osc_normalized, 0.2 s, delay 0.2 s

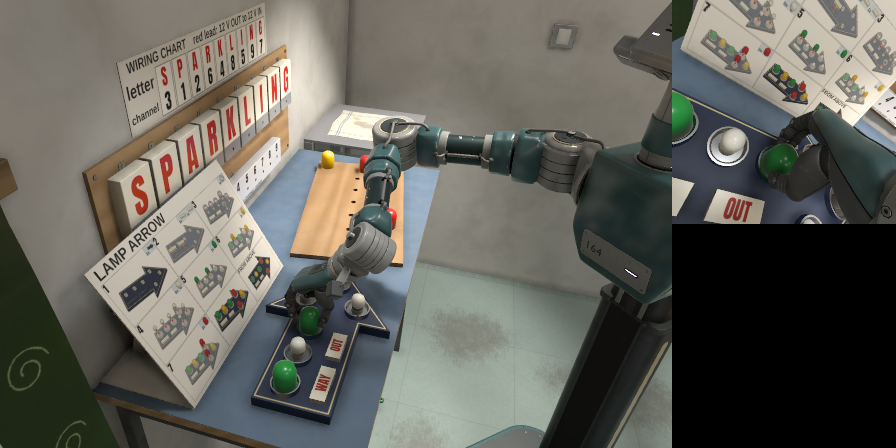R 563 -247 59, 2 0 -100, 65 -76 1, 33, tips 15 22 124, 24 69 125, 5 71 124, -10 43 56, -22 42 51. Base. Camera 840 417 758, -37 -75 -55, -90 43 3

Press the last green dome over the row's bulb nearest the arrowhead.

[0.002, 0.000, 0.007, 0.000, 0.000, 0.000, 0.61, -0.017, -0.125, 0.067, 0.008, 0.059, 0.022, 0.000, 0.059, 0.031, 0.000, 0.000, 0.000, 0.000, 0.000, 0.000, 0.000, 0.000, 0.000]
